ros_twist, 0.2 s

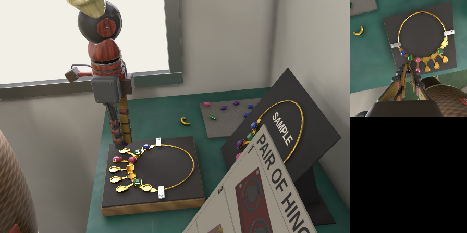R 318 277 69, -1 -1 -100, 19 -98 0, 12. Camera 660 -314 567, -27 79 -55, 96 29 -6

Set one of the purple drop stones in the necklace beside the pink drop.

twist: {linear: {x: 0.005, y: 0.001, z: -0.040}, angular: {x: 0.00, y: 0.00, z: 0.00}}
gripper: {position: 0.010}
